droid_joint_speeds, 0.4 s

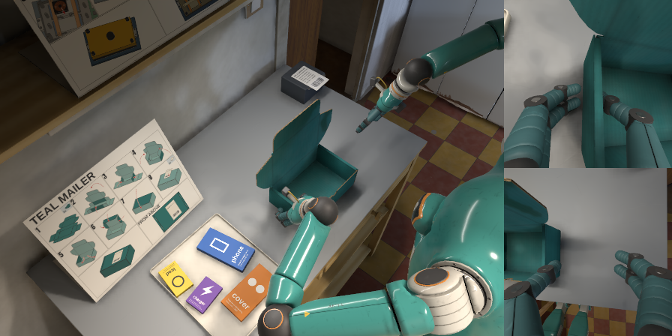R joints 131 87 -119 126 -90 48 -26, 461 -237 983, 35 17 -92, 2 -98 -18, 79, tips 0 -49 145, 12 47 147, -12 47 147. L joints 62 57 -55 126 -142 76 -11, 492 117 878, 57 -20 -79, -8 -98 19, 21, tips 0 20 145, 12 -18 146, -12 -18 146. Torso joints 456. Base. Camera 107 712 2008, 40 -45 -80, -76 -65 -1

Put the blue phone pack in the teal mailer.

[0.00, 0.00, 0.00, 0.00, 0.00, 0.00, 0.00, 0.37, 0.000, 0.000, 0.000, 0.000, 0.000, 0.000, 0.000, 0.000, 0.000, 0.13, 0.07, 0.12, 0.17, 0.22, 0.18, 0.05, 0.73, 0.000, 0.012, 0.000, 0.000, -0.014, 0.001, 0.000, -0.014, 0.000, 0.000, 0.000, 0.000, 0.000]
